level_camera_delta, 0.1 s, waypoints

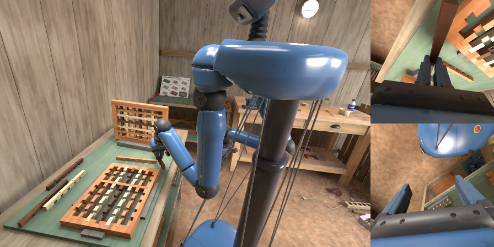R 268 672 995, 0 100 0, -62 0 -78, 94. L -109 543 833, -11 93 34, -93 2 -36, 13. Base. Camera 1472, 2 38 92, 100 -6 0

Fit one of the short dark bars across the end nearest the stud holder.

R500501500500500501500 L473499483497475502487 B500500500
